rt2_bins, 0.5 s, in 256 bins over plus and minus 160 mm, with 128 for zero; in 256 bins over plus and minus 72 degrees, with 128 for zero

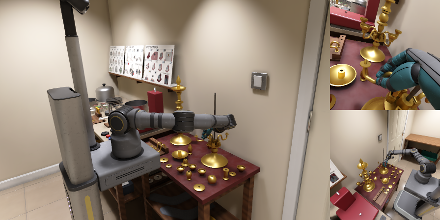R 525 -4 159, -31 38 -87, 54 82 17, 0, tips 13 35 104, 19 44 104, 5 49 105. Base. Camera -271 -860 704, 51 80 -31, 83 -55 -6

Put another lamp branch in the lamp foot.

0 126 128 127 132 124 138 255 128 129 128 128 128 128 128 128 128 128 128 128
